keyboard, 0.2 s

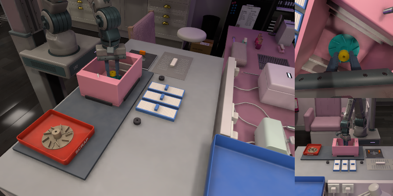R -126 460 689, -1 100 0, -97 0 -24, 26. Base. Camera 1399, 3 65 76, 100 -5 0

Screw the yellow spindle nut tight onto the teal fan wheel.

> e23 x26
